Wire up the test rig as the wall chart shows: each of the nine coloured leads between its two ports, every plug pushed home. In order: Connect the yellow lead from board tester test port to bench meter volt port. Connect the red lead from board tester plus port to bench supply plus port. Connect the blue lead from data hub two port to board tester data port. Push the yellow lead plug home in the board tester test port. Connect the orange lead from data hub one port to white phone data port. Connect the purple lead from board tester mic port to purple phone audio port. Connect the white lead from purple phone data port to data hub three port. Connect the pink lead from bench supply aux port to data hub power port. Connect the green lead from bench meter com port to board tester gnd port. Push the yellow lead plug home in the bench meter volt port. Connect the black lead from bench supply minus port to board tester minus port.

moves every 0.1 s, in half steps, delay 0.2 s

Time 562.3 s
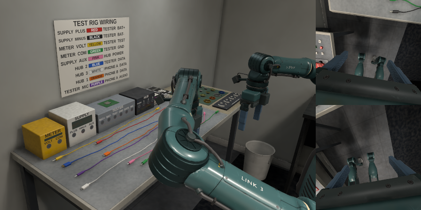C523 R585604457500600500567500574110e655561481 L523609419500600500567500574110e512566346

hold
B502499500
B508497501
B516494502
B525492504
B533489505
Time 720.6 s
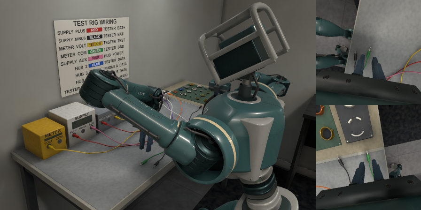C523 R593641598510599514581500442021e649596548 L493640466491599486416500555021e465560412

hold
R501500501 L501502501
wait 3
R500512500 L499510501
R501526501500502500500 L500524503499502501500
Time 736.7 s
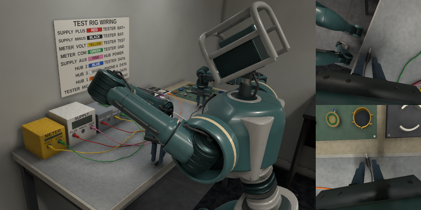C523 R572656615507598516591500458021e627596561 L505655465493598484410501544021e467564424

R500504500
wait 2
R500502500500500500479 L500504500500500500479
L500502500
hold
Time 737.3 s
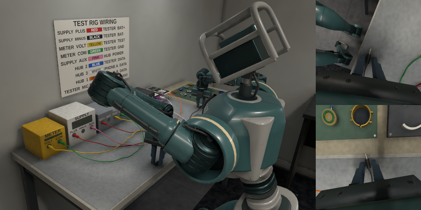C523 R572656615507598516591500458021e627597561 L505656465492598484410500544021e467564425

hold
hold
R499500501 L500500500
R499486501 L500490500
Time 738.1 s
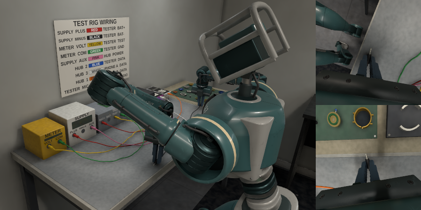C523 R571650615507598516591500459009e627596561 L505651465492598484410500543009e467562422

R409470460499472499500 L454454525500520500500
R392486451500466497500e440488516 L433474537500528500500e497500486
R388494447500464500500 L419488545500536500500e490516490
R389496443501464501500 L411494549500540500500e487524496
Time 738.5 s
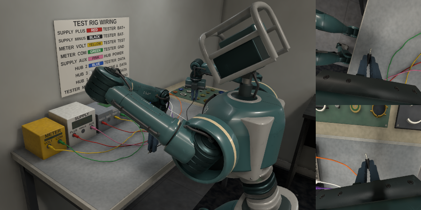C523 R554642608505598517597499477009e618594563 L496641470491598485417500555009e467560417

R391496436500464500500 L410498548501542501500e489522500
R397496430500464500500 L413498545501544501500
R398496426500464500500 L414498544501548501500
R402498422500464500500 L420496538501550501500
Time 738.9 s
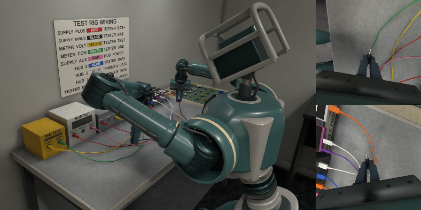C523 R530641594500598518600499504009e603592565 L477640480487599489438501578009e464565417

R405498419499466501500 L427496531501550501500
R407496418499466501500 L434496527501550501500
R407496415500466500500 L442496523501550501500
R410496412500466500500e417490480 L446496519501550501500
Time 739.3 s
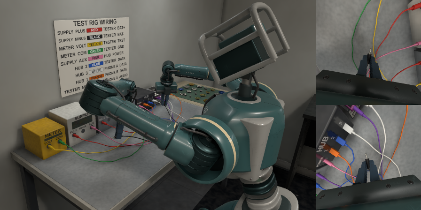C523 R509640576495599516595500530009e587592564 L461640487484599495471500596009e462570417

R411496411501466501500e421492476 L449496516501550501500
R413496412501466501500e421492470 L453496515501552501500
R411498411500468500500 L454496513501552501500
R411496411500468500500 L456496512499550501500
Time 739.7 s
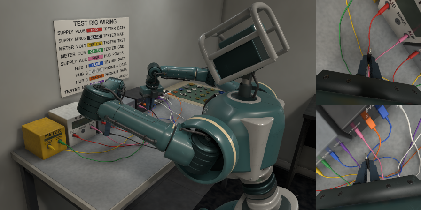C523 R490639557491598515585500553009e569590559 L450639491483599502508500600009e461572416

R413494409499466501500 L456496512499548501500
R414496411499466501500 L459500512501548501500
R415500415501468501500 L459504515501544501500
R425510436501476501500 L462518515500532500500
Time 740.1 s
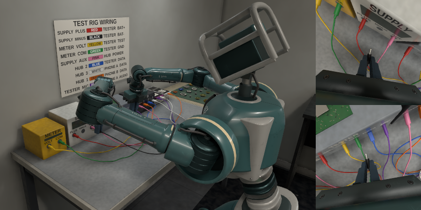C523 R471639537488599512569500572009e551589548 L440638494484599507544500590009e459576416

R438524465500484500500 L467528518500520500500
R458532491499490501500 L476528515
R474530505 L484522510
R489516508 L493512504
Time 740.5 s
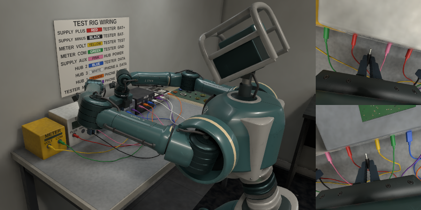C523 R457644528486599510558500582009e539591536 L433644497486599510558500581009e459581419

R499506504
hold
hold
hold
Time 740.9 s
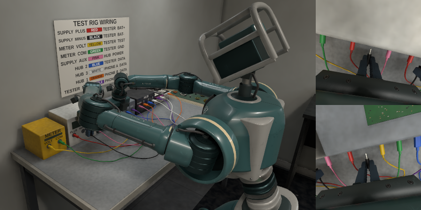C523 R456645529486599510558500582009e538593535 L432645497486599510558500581009e459582420

hold
R491500505500502500500 L494500506
R483502511 L487500510
R484502510 L487502510
R489502508 L489500508
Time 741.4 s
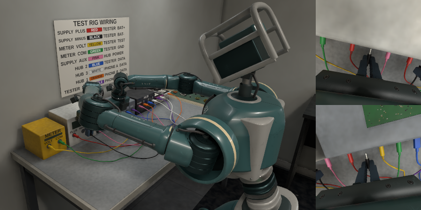C523 R454645530486599510559500581009e537593533 L431645498486599510558500582009e460582421

R487500510501500501500 L487500510
R484500510 L486500511
R486502511 L487502507501500501500
hold
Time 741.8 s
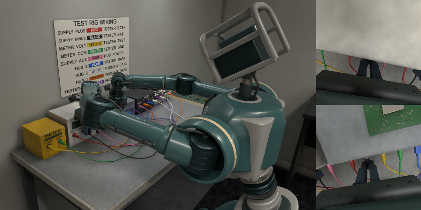C523 R452645532486599510559500581009e535593530 L428644500486599510558500581009e461584425

hold
hold
R491500505 L491502505
R486500511 L484502510
R480500514 L480502514
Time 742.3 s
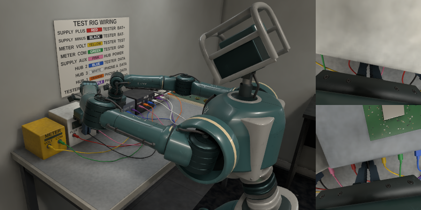C523 R451645532486599510559500581009e534593528 L428645501486598510558500581009e461584425

R477500517 L476502515
R481500512
hold
R491502505 L493502504
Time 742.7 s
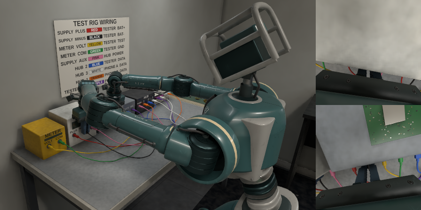C523 R450645533488599509559499581009e531593523 L427644502487599509558500581009e462585428

R500502500 L499502499
R501502499 L500502497
hold
R500500500
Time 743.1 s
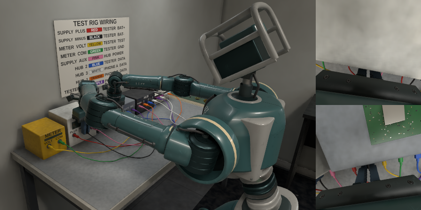C523 R450645533486598510558500581009e533593528 L427644502486598510558500581009e461584426

hold
R500500500500500500510 L499502499500500500510
R500500500500500500509 L499502499500500500509
hold
hold
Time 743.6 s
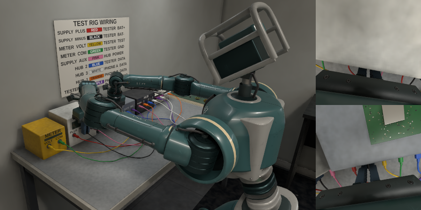C523 R450645533486598510559500581017e533593528 L426645501486598511558500581015e461584426

R500498500 L503496500
R503486497 L504486499
R510470493500500500532 L509470495500500500532e502474493
R523454483 L523452483
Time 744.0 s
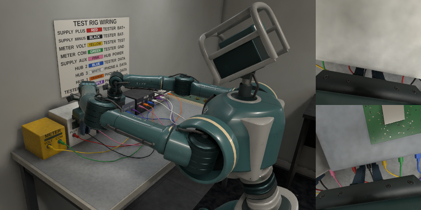C523 R450645533486598510559500581018e533592528 L427644501486598511558500581018e461584425

R540442472 L539442471
R562444454 L562444454
R580454442 L579452443499500499500
R583460439500500497500 L583458439
